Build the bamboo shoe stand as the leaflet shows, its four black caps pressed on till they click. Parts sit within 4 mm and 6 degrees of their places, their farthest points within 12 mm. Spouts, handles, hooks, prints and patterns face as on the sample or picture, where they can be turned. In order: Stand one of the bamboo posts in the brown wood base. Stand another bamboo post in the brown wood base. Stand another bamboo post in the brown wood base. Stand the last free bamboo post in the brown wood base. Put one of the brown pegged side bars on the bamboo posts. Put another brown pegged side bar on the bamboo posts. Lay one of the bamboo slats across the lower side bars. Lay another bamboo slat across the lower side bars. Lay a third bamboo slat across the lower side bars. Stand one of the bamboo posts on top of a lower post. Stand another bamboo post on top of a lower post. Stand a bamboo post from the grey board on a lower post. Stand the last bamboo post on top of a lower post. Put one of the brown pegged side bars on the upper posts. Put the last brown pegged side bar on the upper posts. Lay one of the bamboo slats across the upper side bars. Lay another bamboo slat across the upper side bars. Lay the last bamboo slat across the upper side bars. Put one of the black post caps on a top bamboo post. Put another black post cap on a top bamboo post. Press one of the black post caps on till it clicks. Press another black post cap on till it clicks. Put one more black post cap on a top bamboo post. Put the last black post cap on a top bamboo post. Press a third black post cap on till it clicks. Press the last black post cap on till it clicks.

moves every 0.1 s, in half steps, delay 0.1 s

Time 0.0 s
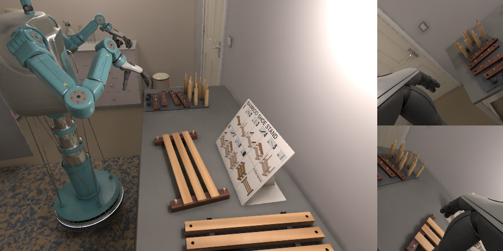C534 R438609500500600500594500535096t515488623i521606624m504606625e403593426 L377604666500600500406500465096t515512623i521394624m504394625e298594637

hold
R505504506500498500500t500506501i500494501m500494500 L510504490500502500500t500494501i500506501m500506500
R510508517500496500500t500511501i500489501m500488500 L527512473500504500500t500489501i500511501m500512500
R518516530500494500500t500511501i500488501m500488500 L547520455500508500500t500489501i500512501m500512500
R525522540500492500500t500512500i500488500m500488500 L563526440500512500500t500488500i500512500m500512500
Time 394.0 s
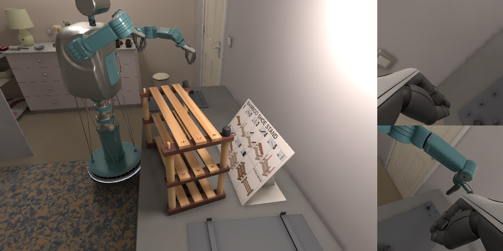C534 R423593617500600500589500546000t514540624i522549625m505549625e421546534 L506626649500600500402500481000t514460624i522452625m504450624e430583697

B498516498
B499510498
hold
hold
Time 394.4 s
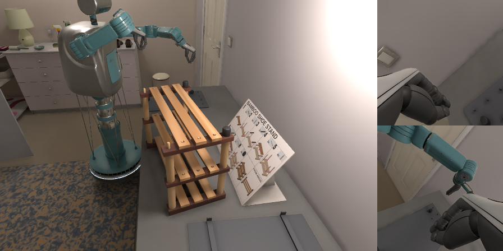C534 R423593624500600500589500545000t514540624i522549625m505549625e420546541 L505626656500600500402500482000t514460624i522452625m504450624e430583704

hold
hold
hold
hold
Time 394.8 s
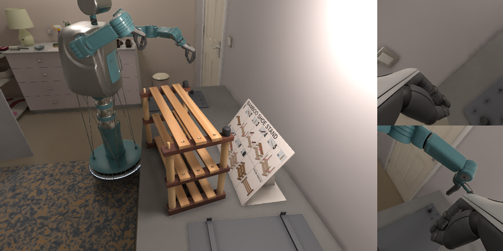C534 R423593623500600500589500545000t514540624i522549625m505549625e420546540 L505626655500600500402500482000t514460624i522452625m504450624e430583704

Li500498500
hold
Li500498500
hold
Ri501502500
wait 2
R500514500t500499499i501506501m499503500 L500508500t500500499i501495501m500497501
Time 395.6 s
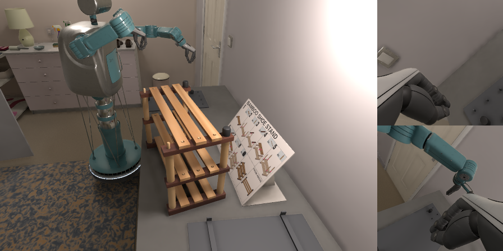C534 R423593623500600500589500545000t514540624i522549625m505549625e420546540 L506626655500600500402500482000t514460624i522452625m504450624e430583704

R501538498t500488500i502515502m499512501 L501520498t500510500i502482503m500488501
R503566500t500478500i501525502m499525502 L504536498t500521501i503475502m500481501
R503590500t500477500i500525500m500518500 L505548496t501522500i501475501m500479500
R504604498500502500500t500485500m500515499 L504560498t501515500i499482499m500485500
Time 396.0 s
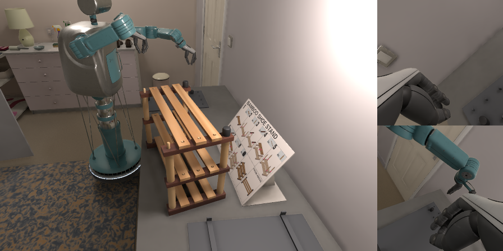C534 R423601623500600500589500545014t514531624i524560627m504560626e422550541 L506630655500600500402500482013t514468624i523440628m504440625e430585703

R504606498i498507499e521556512 L505566496500502500500i498491498
R503606500t501499500i499502499 L505570496i498497498
R503608500i499500499 L505570496t501500500i499500499
R504608498 L505570496t500499500
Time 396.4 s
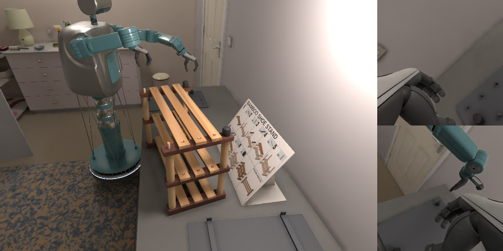C534 R424624623500600500590500544044t514516624i522577626m504575625e427562543 L507644654500600501401500483044t514483624i522423626m504425625e430592701

R504608498500502500500e509570511 L505570496i500501500e497526483
R504606498i500499500e505568514 L506570495
R503606500t501501500i499499500e502570511 L505568496
R504606498501502498500e496580509 L504564495500502500500
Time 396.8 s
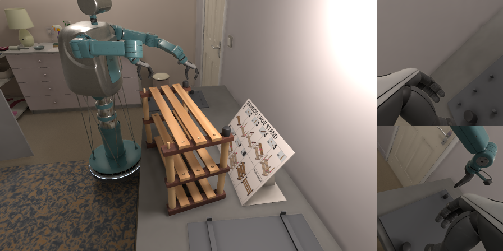C534 R425647622499600500590501543044t514517624i522576625m504575625e429578546 L508659653500600501401500483043t515482624i522424626m504425625e429598697

R504602498e487594498 L504556498
R503586500e485582494 L504544498
R503566500e488552499 L504532498
R501540498 L501520498
